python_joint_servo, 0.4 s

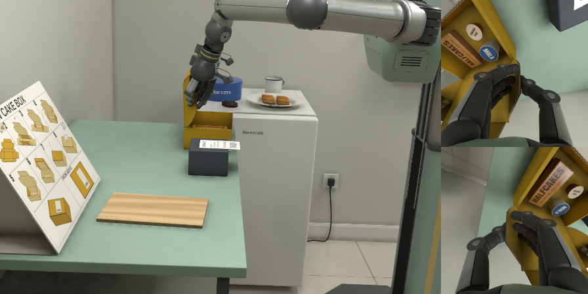R joints 97 33 -98 82 -66 0 19, 688 -151 160, 31 20 -93, -51 86 2, 0, tips 0 -13 144, 23 3 144, 0 4 145, -23 12 147. L joints 97 28 -97 79 -68 0 21, 688 113 163, 29 -19 -94, 52 85 -1, 0, tips 0 11 144, 23 -1 144, 0 -5 145, -23 -10 146. Torso joints 801. Base. Camera 588 1847 559, 1 -95 -30, -100 -2 4
right.servo_j([1.692, 0.581, -1.705, 1.431, -1.155, 0.000, 0.334])
right.gripper.move(0.000)
right.move_thumb(0.000, -0.013, 0.144)
right.move_index(0.023, 0.003, 0.144)
right.move_middle(0.000, 0.004, 0.145)
right.move_ring(-0.023, 0.012, 0.147)
left.servo_j([1.692, 0.489, -1.695, 1.387, -1.180, -0.002, 0.366])
left.gripper.move(0.000)
left.move_thumb(0.000, 0.011, 0.144)
left.move_index(0.023, -0.001, 0.144)
left.move_middle(0.000, -0.005, 0.145)
left.move_ring(-0.023, -0.010, 0.146)
torso.move(0.801)
base.move(0.000, 0.000, 0.000)

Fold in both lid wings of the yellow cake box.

right.servo_j([1.694, 0.505, -1.695, 1.463, -1.238, -0.130, 0.743])
right.move_thumb(0.000, 0.000, 0.137)
right.move_index(0.023, 0.000, 0.143)
right.move_middle(0.000, -0.003, 0.141)
right.move_ring(-0.023, 0.001, 0.142)
left.servo_j([1.692, 0.404, -1.682, 1.406, -1.270, -0.136, 0.780])
left.move_thumb(0.000, -0.002, 0.138)
left.move_index(0.023, 0.002, 0.142)
left.move_middle(0.000, 0.002, 0.142)
left.move_ring(-0.023, -0.001, 0.143)
base.move(0.000, 0.000, -0.001)
